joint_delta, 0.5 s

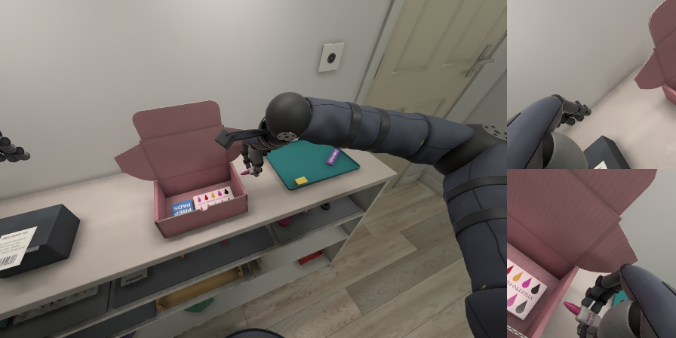R joints 93 32 -80 116 64 -84 65, 501 -36 930, 1 0 -100, 95 32 1, 17, tips 15 30 124, 23 62 125, 6 62 125, -10 43 56, -22 42 51. L joints 123 88 -75 129 92 -103 49, 365 368 1064, 0 0 -100, -98 -17 0, 96, tips 15 12 123, 21 -106 124, 4 -106 125, -13 -107 122, -28 -104 102. Torso joints 552. Base. Head -5 43. Camera 133 -6 1269, 73 -6 -68, -8 -100 0

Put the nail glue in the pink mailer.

R511295479418470441617485t500511497i499495498m500495498r500499500l500500500 L497506497506497506500500 T504 B500500500
